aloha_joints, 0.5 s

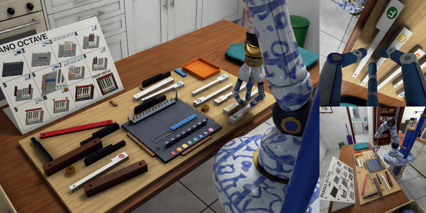R joints -20 23 -62 134 33 40 -69, 321 -178 58, 0 1 -100, 100 5 0, 27, tips 0 -21 147, 18 11 146, -19 10 147. Torso joints 477. Base. Camera -248 689 765, 62 -51 -59, -64 -76 -2
[-0.356, 0.405, -1.079, 2.339, 0.583, 0.696, -1.204, 0.19, 0.000, -0.021, 0.147, 0.018, 0.011, 0.146, -0.019, 0.010, 0.147, 0.477, 0.000, 0.000, 0.000]

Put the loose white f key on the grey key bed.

[-0.304, 0.429, -1.027, 2.349, 0.628, 0.660, -1.247, 0.19, 0.000, -0.021, 0.146, 0.019, 0.011, 0.147, -0.019, 0.010, 0.147, 0.477, 0.000, 0.000, 0.000]
